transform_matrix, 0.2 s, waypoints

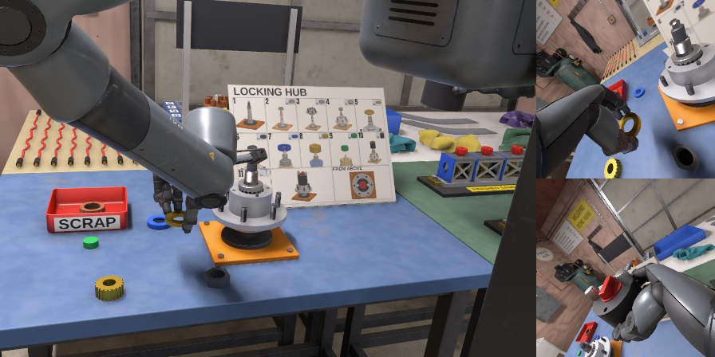R 349 -352 345, 41 88 -26, 91 -42 0, 77, tips 10 1 123, 28 93 125, 6 95 125, -17 96 121. L 431 194 118, 13 0 -99, -99 1 -13, 44, tips 16 -17 123, 26 -77 125, 6 -76 125, -14 -43 56. Base. Camera -294 539 505, 76 -55 -36, -56 -83 8
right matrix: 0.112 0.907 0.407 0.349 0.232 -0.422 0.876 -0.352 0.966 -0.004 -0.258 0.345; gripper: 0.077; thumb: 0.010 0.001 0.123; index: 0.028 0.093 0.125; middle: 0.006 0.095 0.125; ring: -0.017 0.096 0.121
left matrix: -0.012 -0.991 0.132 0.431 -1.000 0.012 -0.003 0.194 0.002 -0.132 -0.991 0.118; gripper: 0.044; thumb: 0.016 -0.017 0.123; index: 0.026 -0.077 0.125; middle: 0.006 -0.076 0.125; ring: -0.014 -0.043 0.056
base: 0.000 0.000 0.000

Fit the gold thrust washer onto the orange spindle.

right matrix: 0.111 0.907 0.407 0.348 0.233 -0.422 0.876 -0.351 0.966 -0.003 -0.258 0.347; gripper: 0.062; thumb: 0.018 0.043 0.119; index: 0.027 0.069 0.124; middle: 0.005 0.082 0.124; ring: -0.016 0.091 0.121
left matrix: 0.044 -0.989 0.138 0.440 -0.999 -0.044 0.005 0.167 0.001 -0.138 -0.990 0.149; gripper: 0.029; thumb: 0.018 -0.029 0.122; index: 0.025 -0.070 0.123; middle: 0.006 -0.071 0.123; ring: -0.013 -0.043 0.056
